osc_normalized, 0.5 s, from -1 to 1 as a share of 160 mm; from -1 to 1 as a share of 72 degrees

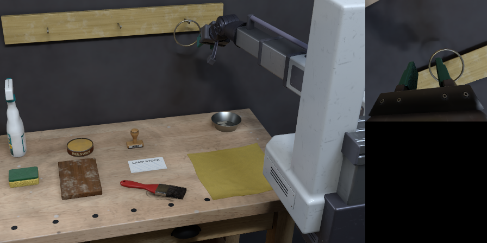R 814 162 368, 77 15 -61, -1 97 23, 41. Base. Camera -934 716 1075, 84 -23 -49, -25 -97 2

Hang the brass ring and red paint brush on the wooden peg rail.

[-0.061, -0.002, 0.000, 0.000, 0.000, 0.000, -0.07, 0.000, 0.000, 0.000]
